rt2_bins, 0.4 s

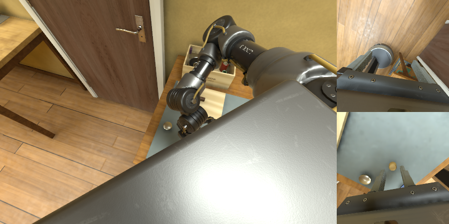R 257 -215 68, 0 0 -100, -100 -3 0, 40. L 411 371 318, 0 0 -100, 84 -54 0, 110. Base. Head -30 62. Camera 106 -32 739, 41 -23 -88, -50 -87 0

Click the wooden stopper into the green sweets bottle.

0 128 128 124 128 128 128 163 128 128 128 128 128 128 0 128 128 128 128 128
